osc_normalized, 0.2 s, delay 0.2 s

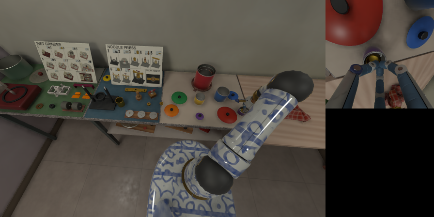R 528 -378 51, 24 -18 -95, 76 -57 30, 0, tips 0 -10 147, 6 3 147, -6 4 146. Base. Head 5 58. Camera 9 157 795, 53 5 -85, 9 -100 0

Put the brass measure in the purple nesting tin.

[0.000, 0.000, 0.000, 0.000, 0.000, 0.000, 1.00, 0.000, 0.000, 0.000, 0.000, 0.000, 0.000, 0.000, 0.000, 0.000, 0.000, 0.000, 0.000, 0.000, 0.000]
